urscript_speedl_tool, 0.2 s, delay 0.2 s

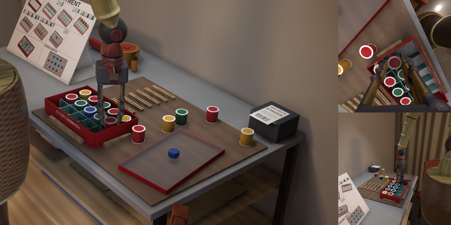R -124 831 1454, -1 100 0, -98 -1 -21, 39. Base. Camera 913, 3 49 87, 100 -7 0

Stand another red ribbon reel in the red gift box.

speedl(in_tool([-0.003, 0.001, 0.011, 0.00, 0.00, 0.02]), a=5)
rq_move(150)
set_base([0.000, 0.000, 0.00])
